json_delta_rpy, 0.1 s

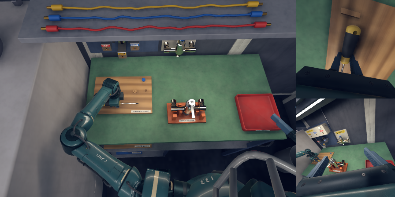R 393 -202 386, 79 54 -29, 53 -84 -12, 110. L 450 479 27, 0 0 -100, 98 20 0, 27. Base. Camera 88 240 994, 40 7 -91, 19 -98 1

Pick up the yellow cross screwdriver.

{"left": {"position": {"x": -0.1, "y": 0.1, "z": 8.4}, "grip": 0.00}}
